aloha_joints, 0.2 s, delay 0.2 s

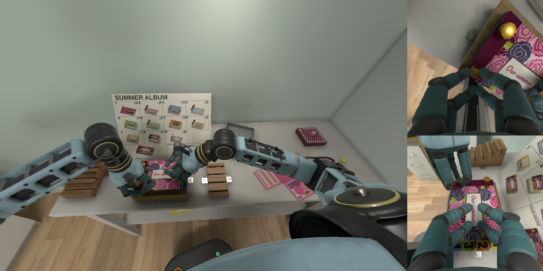R joints 25 45 -46 129 61 -56 78, 398 -8 101, 25 73 -64, 95 -32 0, 8, tips 18 -12 131, 19 12 131, -19 12 131, -19 -12 131. L joints 67 41 -75 117 -100 98 0, 378 107 88, -9 -3 -100, 28 -96 0, 10, tips 19 13 130, 19 -13 130, -19 -3 130, -19 6 130. Torso joints 668. Base. Head -20 49. Camera 124 -28 566, 62 -23 -75, -34 -94 0
[1.171, 0.711, -1.305, 2.040, -1.749, 1.702, -0.007, 0.09, 0.019, 0.013, 0.130, 0.019, -0.013, 0.130, -0.019, -0.003, 0.130, -0.019, 0.006, 0.130, 0.437, 0.787, -0.800, 2.245, 1.065, -0.977, 1.353, 0.07, 0.018, -0.012, 0.131, 0.019, 0.012, 0.131, -0.019, 0.012, 0.131, -0.019, -0.012, 0.131, 0.668, 0.000, 0.000, 0.000, -0.350, 0.850]

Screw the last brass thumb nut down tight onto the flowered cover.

[1.190, 0.709, -1.323, 2.033, -1.743, 1.716, -0.276, 0.00, 0.017, -0.014, 0.115, 0.023, 0.029, 0.097, -0.019, 0.035, 0.095, -0.019, -0.032, 0.097, 0.433, 0.781, -0.808, 2.233, 1.058, -0.972, 1.347, 0.07, 0.018, -0.012, 0.131, 0.019, 0.012, 0.131, -0.019, 0.009, 0.130, -0.019, -0.010, 0.131, 0.667, 0.000, 0.000, 0.000, -0.350, 0.850]
